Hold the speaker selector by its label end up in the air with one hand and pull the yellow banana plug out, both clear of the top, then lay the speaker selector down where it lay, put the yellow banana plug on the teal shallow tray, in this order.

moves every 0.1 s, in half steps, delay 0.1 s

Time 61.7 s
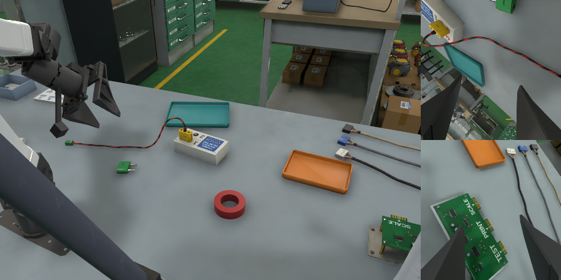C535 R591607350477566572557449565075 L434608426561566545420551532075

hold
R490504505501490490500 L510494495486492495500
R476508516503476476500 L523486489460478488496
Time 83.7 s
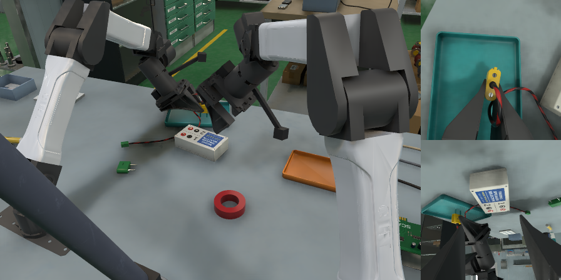C535 R507608419448575541450513414075 L491624463563578493478509403013

R506502468
hold
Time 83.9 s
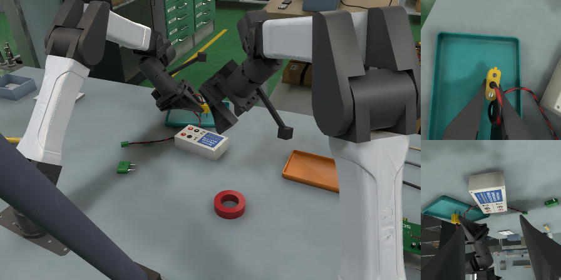C535 R508608417448576539451511413075 L491624463563578493478509403013

L493528499499500504517
L496516499499500502500
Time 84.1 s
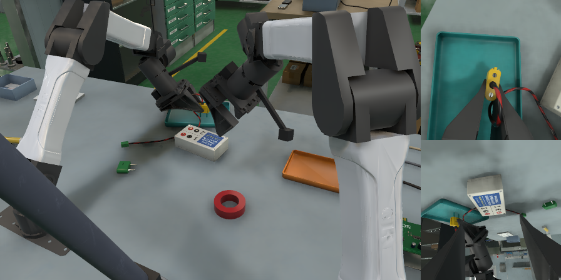C535 R508609416449577538451510413075 L491624463563578493478509403017

L498502499500500500524
L500498500
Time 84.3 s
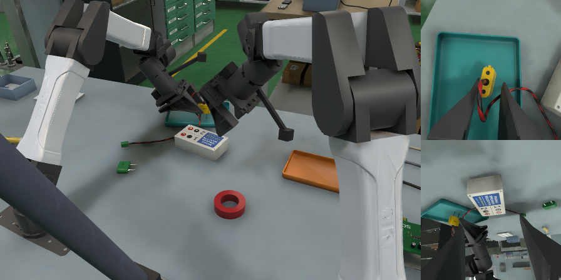C535 R508609416448577538452510413075 L491624463563578493478509403041

L500496500500500500514
L494486500
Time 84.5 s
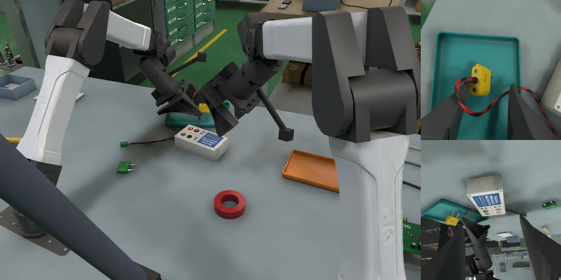C535 R508609416448577538452510413075 L491623463563578493478509403063

L489472501500500500507
L479452500
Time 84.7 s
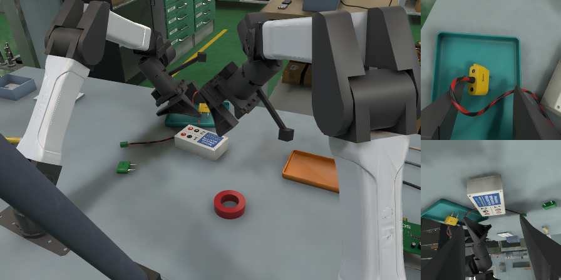C535 R508609416448577538452510413075 L491623463563578493478509403072

L466432499
L443408498
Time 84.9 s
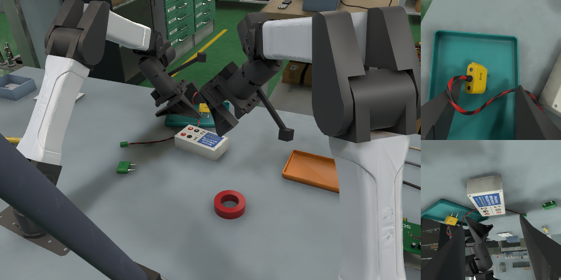C535 R508609416448577538452510413075 L490623463562578492478507403072

L425388495
L411378489
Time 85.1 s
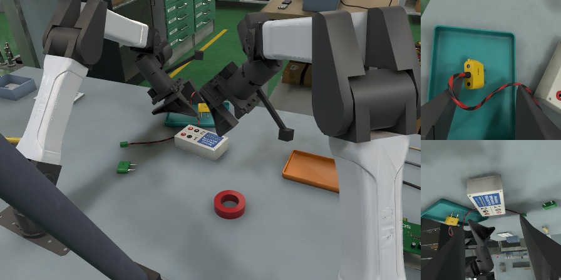C535 R508609416448577538452510413075 L487621463561579491479505402072

L411378483
L425396479
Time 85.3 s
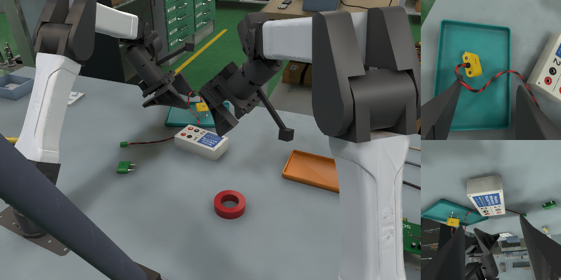C535 R508609416448577538452510413075 L480614463561579493480506402072

L446418477
L469440478
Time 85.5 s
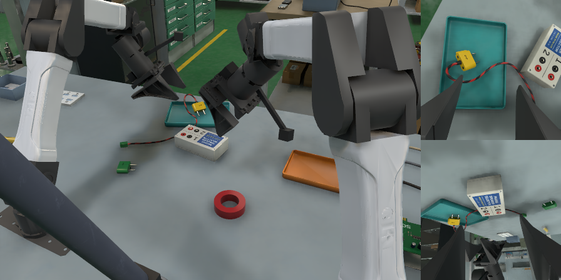C535 R508609416448577538452510413075 L474608463561579494481508402072

hold
hold
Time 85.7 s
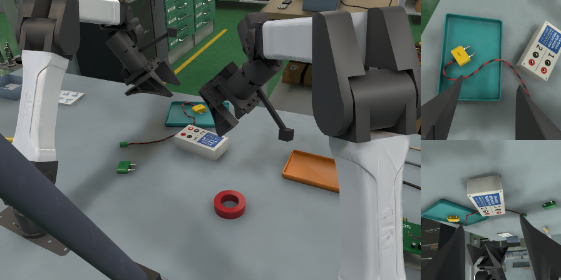C535 R508609416448577538452510413075 L472607461561579493480506402072

hold
hold
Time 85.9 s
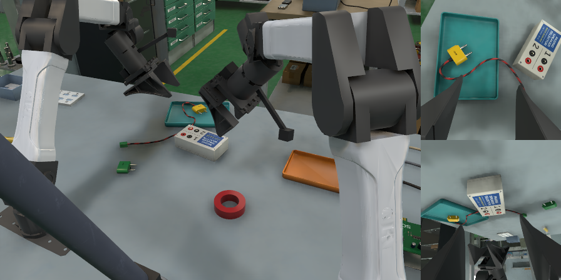C535 R508609416448577538452510413075 L472607460560579491479505402072

hold
hold
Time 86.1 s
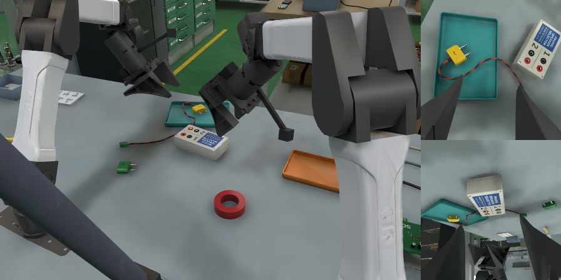C535 R508609416448577538452510413075 L472607460560579491479505402072

hold
hold
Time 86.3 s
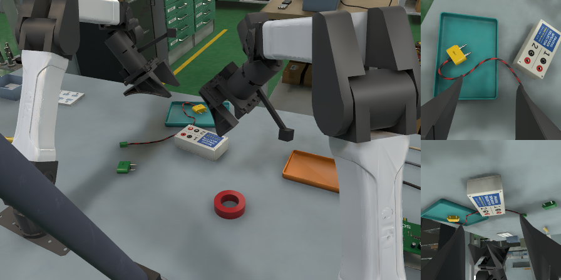C535 R508609416448577538452510413075 L472607460560579491479505402072

hold
hold
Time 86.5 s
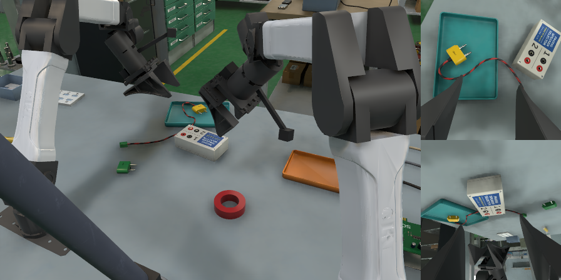C535 R508609416448577538452510413075 L472607460560579491479505402072

hold
hold
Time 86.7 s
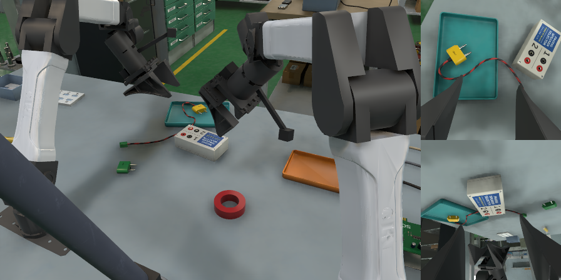C535 R508609416448577538452510413075 L472607460560579491479505402072

done
